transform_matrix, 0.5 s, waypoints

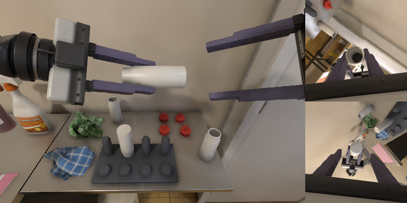R 394 -113 1268, 33 88 -34, -71 0 -70, 83. L 424 10 1238, 32 -88 -34, 71 -1 70, 45. Base. Head 0 37. Camera 157 0 1377, 80 0 -60, 0 -100 0
right matrix: 0.620 -0.711 0.332 0.394 -0.472 0.000 0.882 -0.113 -0.627 -0.703 -0.335 1.268; gripper: 0.083
left matrix: 0.625 0.710 0.324 0.424 0.468 -0.009 -0.884 0.010 -0.624 0.704 -0.338 1.238; gripper: 0.045
base: 0.000 0.000 0.000
head: 0.001 0.648

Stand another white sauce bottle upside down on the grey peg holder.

right matrix: 0.622 -0.705 0.342 0.423 -0.472 0.011 0.882 -0.036 -0.625 -0.709 -0.325 1.238
left matrix: 0.626 0.710 0.324 0.423 0.463 -0.004 -0.886 0.010 -0.628 0.705 -0.331 1.238; gripper: 0.040
